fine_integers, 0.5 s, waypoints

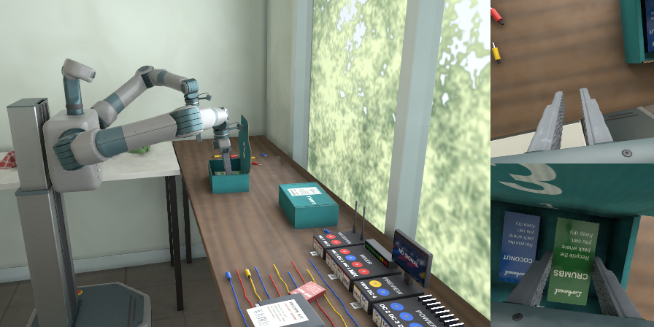R 665 -44 64, 13 -1 -99, -5 -100 0, 57. L 570 257 154, 13 0 -99, -5 -100 0, 24. Base. Camera 388 -1771 655, 19 94 -30, 98 -20 -1
66525,-4449,6393,31286,-766,2052,5697,56964,25683,15438,-31326,768,-2095,2380,0,0,0

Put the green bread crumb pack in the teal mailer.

66453,-4418,2191,31317,-764,2234,7474,56842,25676,15515,-31322,769,-2106,2380,0,1,4
